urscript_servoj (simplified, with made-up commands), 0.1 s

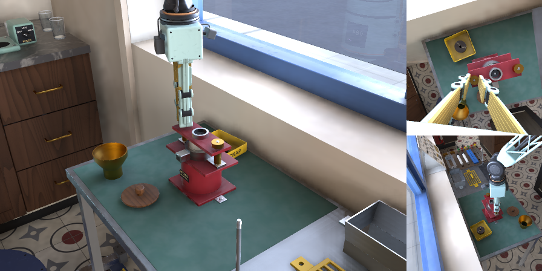R joints 43 36 103 0 41 159, 588 -514 179, 0 0 -100, -38 -93 0, 27. Torso joints 163. Base. Camera 67 -1357 677, 49 72 -49, 82 -57 -2
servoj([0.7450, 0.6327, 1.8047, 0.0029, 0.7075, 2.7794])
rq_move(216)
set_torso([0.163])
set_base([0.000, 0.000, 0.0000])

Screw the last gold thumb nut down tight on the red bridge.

servoj([0.7453, 0.6325, 1.8051, 0.0038, 0.7069, 2.9618])
rq_move(198)
set_base([0.000, 0.000, 0.0002])
